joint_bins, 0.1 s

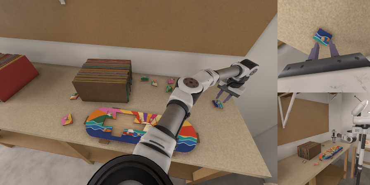R joints 36 90 92 44 89 89 159, 608 -587 50, 0 0 -100, 86 51 0, 32. Torso joints 682. Base. Head -10 47. Camera 248 -14 593, 67 -12 -73, -17 -98 0

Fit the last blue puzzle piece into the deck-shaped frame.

127 127 128 129 128 127 127 74 128 128 128 128 128 128
